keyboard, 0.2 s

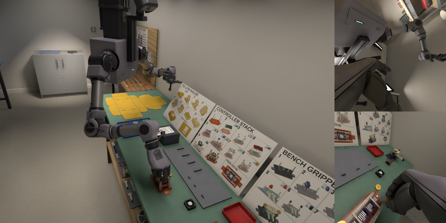R 22 638 648, 1 100 0, 59 0 -81, 6, tips 11 37 124, 21 57 124, 5 59 125, -12 43 56, -28 40 51. L 70 378 1257, 50 -18 -85, 83 39 41, 96, tips 15 12 123, 26 -105 124, 5 -106 125, -16 -106 122, -40 -102 103. Base. Camera 727, 3 44 90, 100 -7 0

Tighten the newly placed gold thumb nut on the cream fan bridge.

R> s1 e16 x6 thumb 1 0 0 middle 0 -1 -1 little 0 1 0
